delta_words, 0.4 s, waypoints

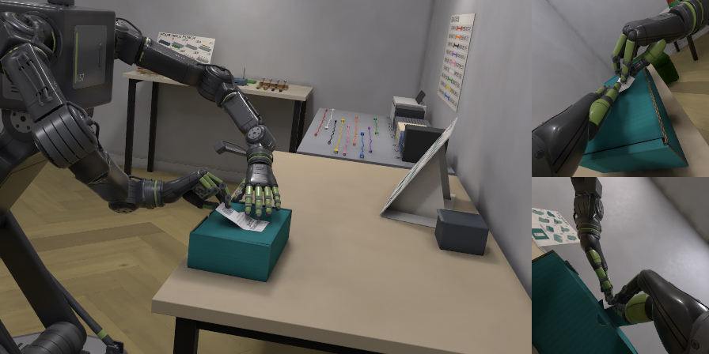R -45 423 1305, 89 44 -15, 47 -85 25, 0, tips 15 43 124, 24 49 125, 5 50 125, -10 43 56, -22 42 51. L 15 477 1382, 2 96 -28, -5 28 96, 27, tips 56 -104 74, 27 -140 100, 4 -152 104, -18 -145 98, -40 -123 85. Base. Camera 1293, 3 26 97, 99 -11 0

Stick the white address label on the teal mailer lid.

R right 1 down 1 tipaway 0t505516493i497491496m500493496r500499501l500500500 L up 3 tipaway 0 open 2t500500500i499497497m500498498r500500499l500500500 B500500500
